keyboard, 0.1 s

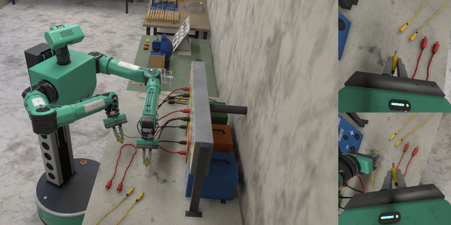R -178 1087 1285, 31 86 -42, -90 11 -43, 14. L -38 1189 1232, 1 86 -50, -100 1 0, 14. Base. Camera 1287, 4 58 82, 100 -7 0

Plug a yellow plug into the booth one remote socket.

R> d4 r9 w1 q2 l1 x14 L> d4 r23 w7 q3 x14
